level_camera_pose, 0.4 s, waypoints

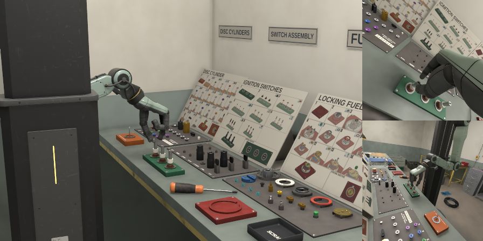R -97 432 1665, 5 100 2, 91 -5 41, 8, tips 20 37 149, 21 76 150, 8 52 85, -13 48 78. Base. Camera 1347, 0 22 98, 100 1 0
R476608666505600502591495541008t500500500i500500500m500500500r500500500 B500500500

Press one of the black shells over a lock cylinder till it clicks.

R476606666505600502591495541008m500500503r500500502
